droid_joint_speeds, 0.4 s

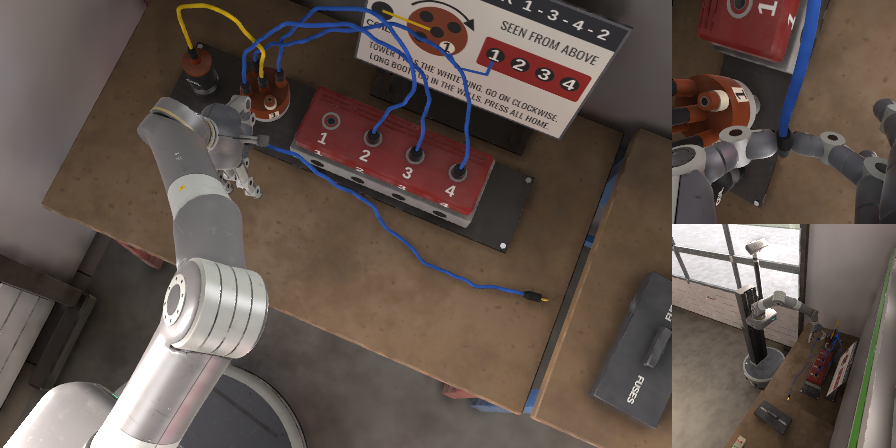R joints 9 49 48 103 117 -56 72, 657 221 139, 39 -9 -91, -84 -43 -32, 10, tips 0 -17 157, 30 95 176, 0 16 159, -30 95 176. Torso joints 803. Base. Camera 360 -190 1507, 19 13 -97, 58 -81 0

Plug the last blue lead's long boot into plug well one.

[-0.14, -0.04, -0.20, -0.21, -0.22, -0.48, -0.27, 1.00, 0.000, 0.000, 0.000, 0.000, 0.000, 0.000, 0.000, 0.000, 0.000, 0.000, 0.000, 0.000, -0.001, 0.000, 0.000, 0.000]
